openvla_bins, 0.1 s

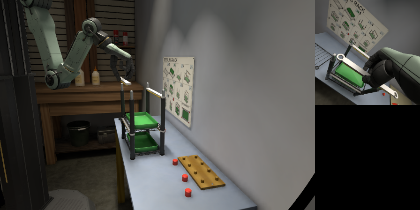R -172 -134 992, 2 97 23, 95 -10 31, 13, tips 20 40 148, 31 72 149, 8 72 149, -13 51 67. Base. Camera 476, 2 -97 -23

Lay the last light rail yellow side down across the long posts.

128 128 130 128 128 128 0 128 128 128 128 128 128 128 128 128 128 128 128 128 128 128
